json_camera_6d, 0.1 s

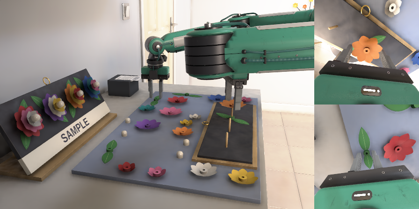R -5 -40 1290, 2 95 31, 97 5 -22, 30. L 254 -8 1027, 2 95 32, -9 -32 94, 81. Base. Camera 418, -2 -95 -33
{"right": {"position": [-0.005, -0.040, 1.290], "rotation": [0.221, -0.304, 0.927, 0.975, 0.048, -0.217], "gripper": 0.030}, "left": {"position": [0.254, -0.008, 1.027], "rotation": [-0.995, 0.049, -0.082, -0.093, -0.316, 0.944], "gripper": 0.081}, "base": [0.000, 0.000, 0.000]}

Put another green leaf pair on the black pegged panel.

{"right": {"position": [-0.005, -0.035, 1.291], "rotation": [0.221, -0.302, 0.927, 0.975, 0.055, -0.215], "gripper": 0.030}, "left": {"position": [0.254, -0.004, 1.028], "rotation": [-0.995, 0.049, -0.082, -0.093, -0.316, 0.944], "gripper": 0.079}, "base": [0.000, 0.000, 0.000]}
